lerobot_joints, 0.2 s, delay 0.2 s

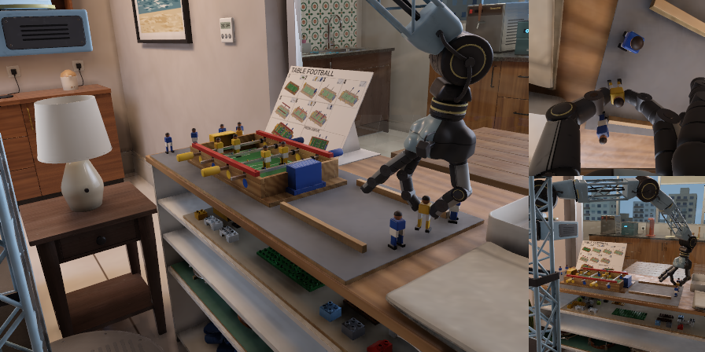R joints 53 78 21 59 -21 53 -143, 690 -547 75, -4 13 -99, -32 94 14, 15, tips 0 -20 175, 30 114 166, 0 19 177, -30 116 164. Torso joints 731. Base. Camera 53 -1098 420, 44 84 -32, 88 -48 -6
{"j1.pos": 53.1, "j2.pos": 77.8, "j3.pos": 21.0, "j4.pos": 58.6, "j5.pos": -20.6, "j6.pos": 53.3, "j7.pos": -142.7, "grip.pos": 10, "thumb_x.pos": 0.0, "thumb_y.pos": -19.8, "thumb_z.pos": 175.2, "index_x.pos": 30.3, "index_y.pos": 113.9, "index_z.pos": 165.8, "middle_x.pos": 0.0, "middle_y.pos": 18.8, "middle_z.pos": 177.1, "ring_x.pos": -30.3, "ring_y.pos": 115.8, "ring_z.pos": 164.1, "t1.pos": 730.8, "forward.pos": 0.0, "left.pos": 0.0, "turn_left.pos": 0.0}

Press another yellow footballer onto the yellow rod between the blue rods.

{"j1.pos": 55.1, "j2.pos": 67.7, "j3.pos": 24.1, "j4.pos": 73.6, "j5.pos": -23.3, "j6.pos": 49.6, "j7.pos": -133.4, "grip.pos": 0, "thumb_x.pos": 0.0, "thumb_y.pos": -2.6, "thumb_z.pos": 167.4, "index_x.pos": 30.3, "index_y.pos": 102.3, "index_z.pos": 173.0, "middle_x.pos": 0.0, "middle_y.pos": -9.4, "middle_z.pos": 165.1, "ring_x.pos": -30.3, "ring_y.pos": 102.9, "ring_z.pos": 172.7, "t1.pos": 730.9, "forward.pos": 0.0, "left.pos": 0.0, "turn_left.pos": 0.0}
